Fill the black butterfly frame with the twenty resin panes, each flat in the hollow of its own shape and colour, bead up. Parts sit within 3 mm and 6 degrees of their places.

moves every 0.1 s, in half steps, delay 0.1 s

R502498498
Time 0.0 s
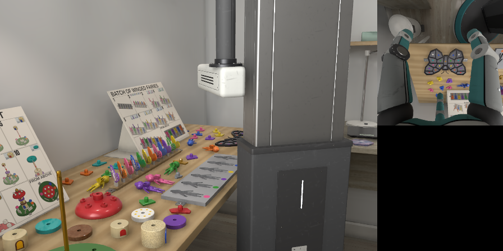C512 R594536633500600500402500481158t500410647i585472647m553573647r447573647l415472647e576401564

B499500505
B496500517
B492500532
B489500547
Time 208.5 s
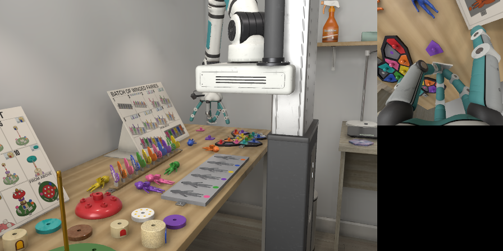C512 R530576651500600500555500584008t500488645i591471645m507510645r494510646l411471645e539419609

R549498454500576500500
R549500452500576500500
R549498452500576500500
R551498454500576500500
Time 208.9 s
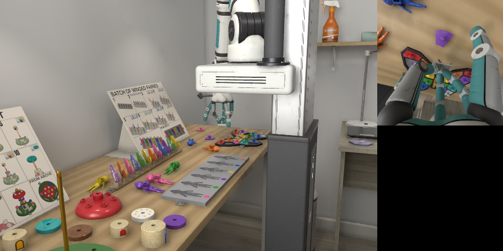C512 R539575642500600500589500546008t500488645i591471645m507510645r494510646l411471645e544417607

R551498454500576500500
R549500452500574498500t501514492i499500500m493488492r509491493
R549500452500576498500
R549498454500576500500
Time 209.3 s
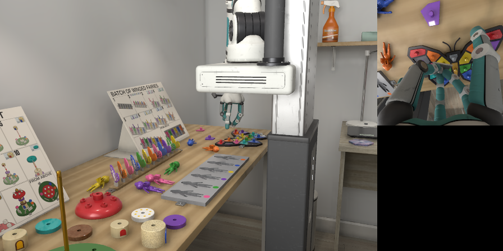C512 R550575631500600500599500489008t500488645i590471645m508510645r494510646l411471645e551414605

R549502454500576500500
R549524454500576500500
R547544454500574498500t501514491i499500500r506490494
R541544462500564498500
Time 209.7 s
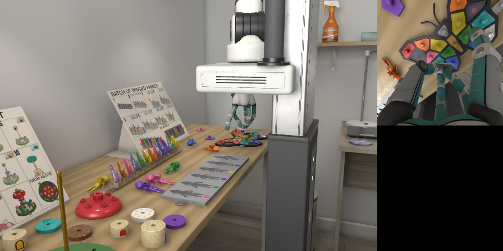C512 R561578621500600500576500435008t500488646i590471645m509509645r495510645l411471645e559415605

R532536468500550500500t501514491
R521532475500534500500t501514491
R511528483500520500500t501514491
R505520495500510500500t502512493m492491494r505492495
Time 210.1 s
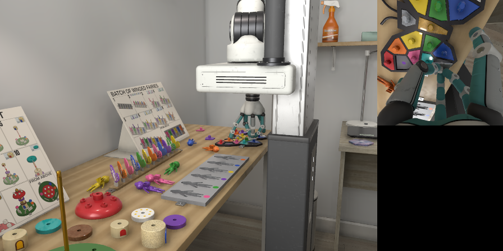C512 R568586614500600500545500411008t500488646i589471645m509509645r495510646l411471645e568422610

R502514498t502509494m493493495r503494496
Rt502509494
R498502500t502509494
Rt502510494m493492494
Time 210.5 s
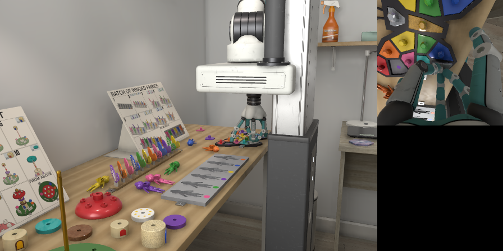C512 R569590613500600500541500409008t500488645i589471645m508510645r494510646l411471645e569425613

Rt502510494
R500498498t502510494
Rt502510494
Rt502510494
R498498500t502510494
Rt502510495r503494497
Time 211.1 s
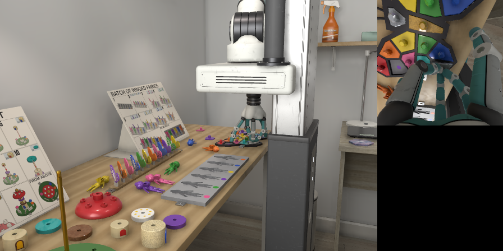C512 R569590614500600500541500409008t500488645i589471645m508510645r494510646l411471645e569426613

Rt502510495m493492494
R500500498t502510495
Rt502510494
R498500498500506500500t502510494
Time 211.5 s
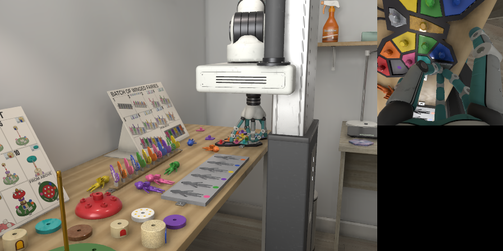C512 R569590614500600500541500409008t500488646i589471645m508510645r493510646l411471645e569426613

R498500500502516500500t502510494
R498500500502516500500t502509494
R500502498t502509494
R500504498t501505497m496496497r502497498
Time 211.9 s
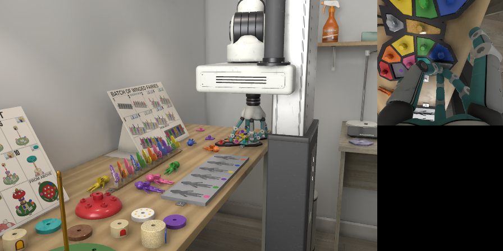C512 R569590614500600500533500405008t500488645i589471645m508510645r493510646l411471645e569426613

R500506498t500500501m500500501r501500500
R500506500m500501500r500501500
Rt500499500r499501500
R498504500m500500499r499501500
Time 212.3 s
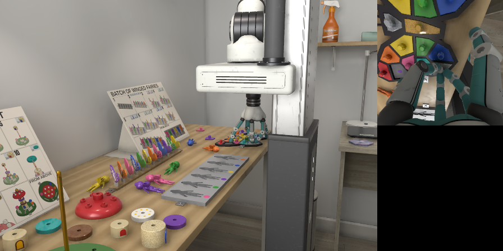C512 R569591614500600500533500405010t500487646i589471645m509511646r493511646l411471645e569427614

Rt500498499i502499499m501501499r498502500l498500499
Rt500496500m502502500r497503501
Rm501502499r497504501
Rt500496501m501501500r497504501
Rm499500500
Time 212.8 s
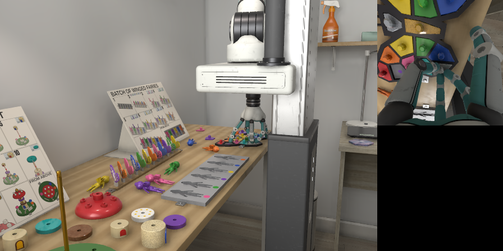C512 R569591614500600500533500405014t500485645i590470644m510513645r492512645l409471644e569427614

R500502498m499499500
Rt500496502i518494489m501502501r497502502l483494489
Rt500502499i521494487m499499499r501498499l480493486
Rt500509495i513496492m496495496r504493496l488496492
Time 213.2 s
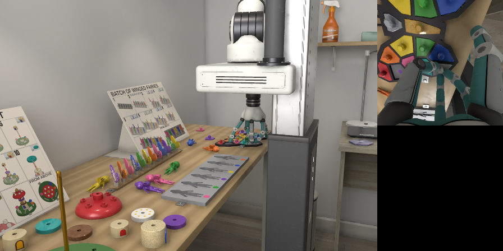C512 R569591614500600501533501405017t500483645i594469642m510513645r491514645l406470643e569427614

R500500500t500511494i498501501m495493495r506491495l502501501
Ri495502504m495494496r505493496
Ri494502505l506502504
Rt500499501i494502504m499499500r501500500l505501503
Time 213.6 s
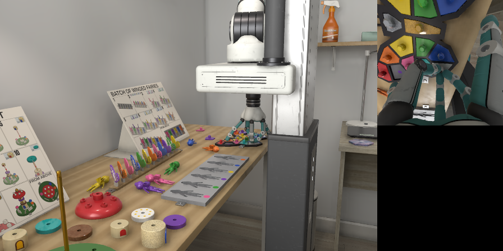C512 R569591614500600500533500405006t500490642i604466637m508510643r494508643l397467637e569427614

Rt500495503i498500501m501502502r499504502l503501502
Rt500496503i502499498l500500501
Ri502499498m500501501l498499499
Rt500501500i502500499r500500501l497499499
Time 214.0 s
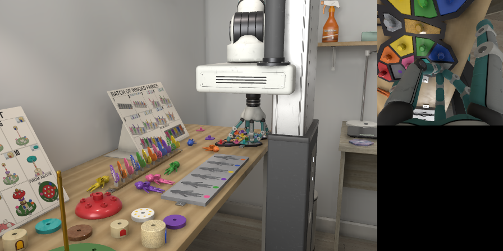C512 R569591614500600500533500405010t500487644i601467639m508511644r493510644l400468639e569427614

Ri499500500r500499500l499500499
Ri498501501l501501501
Rm499499500l500500499
R500494498i498501501l502501501
R500486498
Ri499500501r501499500l502501502
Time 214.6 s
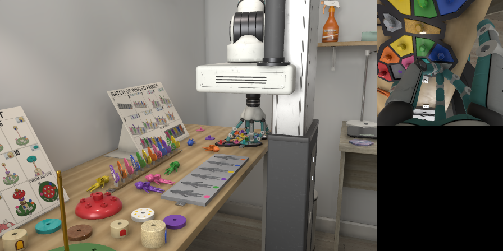C512 R569591614500600500533500405010t500487644i600468639m508511645r493510645l399467638e569427614

Rt500502499i499500501m499499499r501498499l502500501
Rt500496503i514495489m502502502r498503502l487495490
R500498500t500499503m500500502r500500502
Rt500500503m499499502r501499502
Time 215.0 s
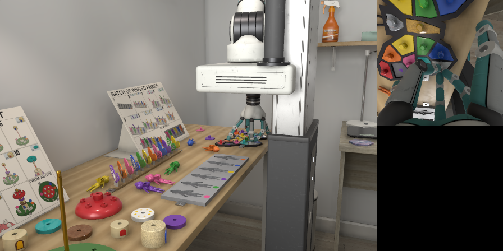C512 R569590614500600500533500405009t500488644i601467638m508510645r493510645l399467638e569425613

Rt500501500m500501500r500501500l496499496
Rt500507496i500500501m496495497r504495497l500501500
R500488500t500505496m497497497r503497497
R500470500t500499499i499500501m500500499r500501499l499500500
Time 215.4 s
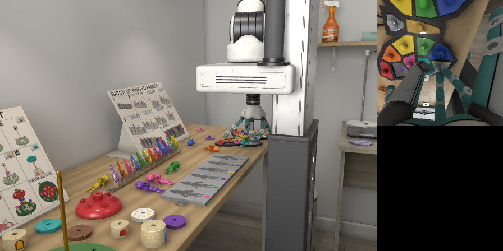C512 R569590614500600500533500405008t500489646i612463629m508510646r493510646l388464630e569425613

R489468513500492500500t500491502i501500500m503506501r496506501
R471484535500478500500t500490503m504507502r496507502l499499499
R455498562500466500500t500493502
R443500583498456500500r498503501
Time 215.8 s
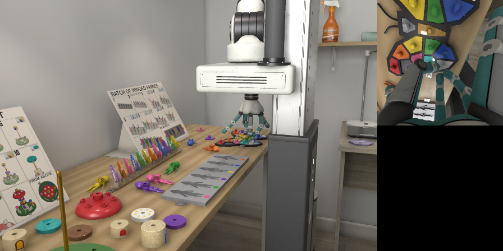C512 R566585618500600501540501408015t500484646i613463629m509513646r491512646l388464630e564421610

R436500590498450500500i501500499
R435500593500448500500
R435498593502448500500
R435498591502450502500i502499498
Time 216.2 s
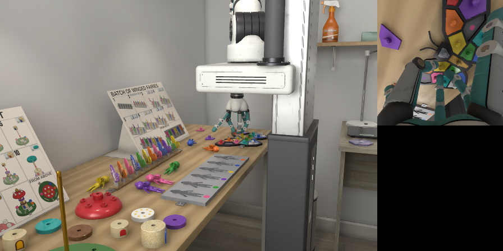C512 R553585637500600499570499429021t500481646i611464631m511515647r489515647l387463629e552423613

R435498591500450502500
R435498591500450502500
R435498593500450502500i501500499
R436498590500450500500
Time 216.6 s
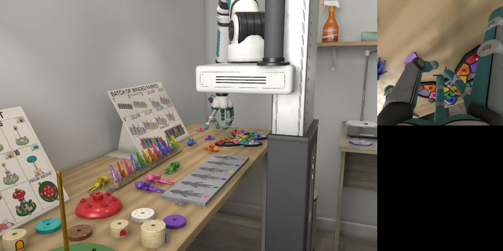C512 R538585658500600500592500461022t500481646i613463629m511515647r489515647l387463629e543429617

R436498590502450500500
R436498590502450502500
R442502581500454502500
R453508566500462502500
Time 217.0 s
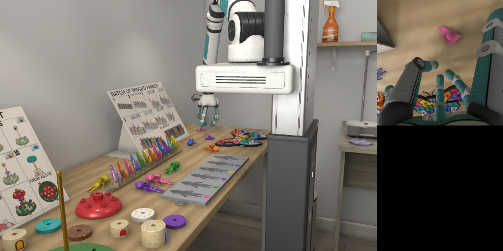C512 R524585679501600500600499500022t500481646i612464630m511515647r489515647l387463629e535438622

R467512546502474502500i502499498
R483512524502486500500
R492508510502492500500
Ri500500499
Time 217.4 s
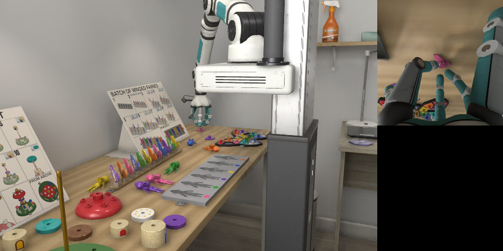C512 R516588690501600500598500521022t500481646i613464630m511515647r489515647l387463629e532448626

hold
hold
hold
R502500500i500500501
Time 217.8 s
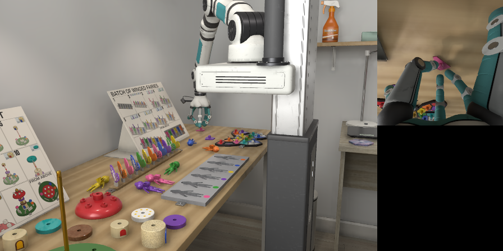C512 R516588691500600500597500523022t500481646i612464629m511515647r489515647l387463629e531448626

R502510500
R502522498t500501500i500500501m499498500r501499500
R502522498t500505500m497496500r503496500
R502514498m497496500
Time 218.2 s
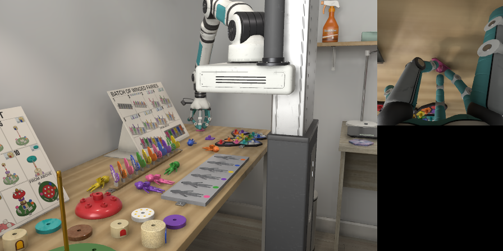C512 R516592691501600500597500522021t500482646i613463629m511515647r489515647l387463629e531450627

Rt500505500m497496500r503496500
Rt500501500m499499500r501499500
Rt500506497i499500500m497495497r504495497l502501501
Rt500512492i497501503m494491493r507491493l504502504
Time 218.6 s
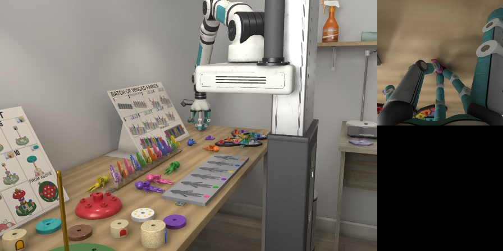C512 R516593691500600500597500522012t500486647i611464631m508511647r492511647l387463629e531452627

R502496498t500516490i494502505m492488491r508488491l506502505
R505474495500494502500i494502505r508489492l506502505
R509452494500484502500i494502505m492489492l506502505
R518452488500468500500i494502504l506502505
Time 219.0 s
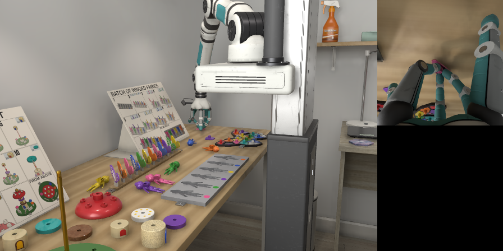C512 R516589691500600500597500526008t500488645i605466636m507510645r493510645l394466635e532450626

R527466482500450500500i496501503l506502504
R532482478500436500500l506502504
R535494476500426498500l505502503
R537498475500422498500l506502504
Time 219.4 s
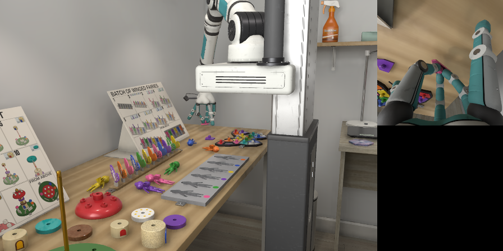C512 R522584687500600500578500563008t500488645i599468641m507510645r493510645l401468640e535442624

R539498475500424500500
R539498475500424500500l505501503
R539498475500422500500
R539498475500422500500
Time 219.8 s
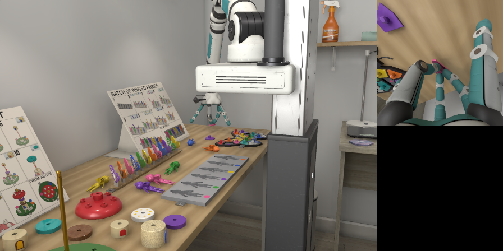C512 R531584681500600500529500596008t500488645i600467640m507510645r493510645l406470643e539438623

R537498475500424498500
R537498473500424498500
R537498473500422500500
R539498475500422500500
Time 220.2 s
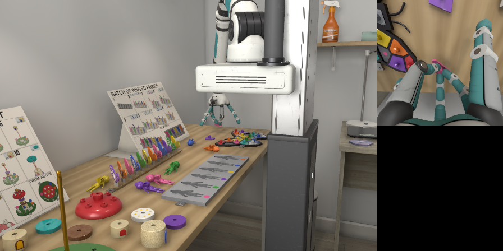C512 R539584676500600500471500596008t500488645i600467640m507510645r493510645l407470644e544435622

R537498475500424500500
R537498475500424500500
R537496475500422498500
R539498475500422498500
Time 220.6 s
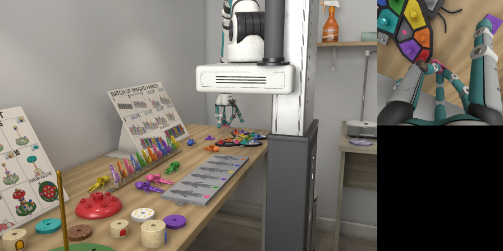C512 R547584671500600500422500563008t500488645i600467640m507510645r493510645l407470644e549433620

R537498473500424500500
R537498473500424500500
R537498475500422500500
R537498475500422500500
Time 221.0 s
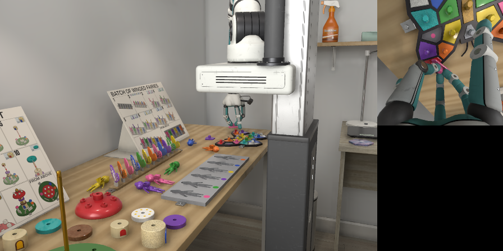C512 R556584665500600500400500509008t500488645i600467640m507510645r493510645l407470644e553431619

R537498473500422498500
R537498475502424498500
R537500475500426500500
R532504478500434500500
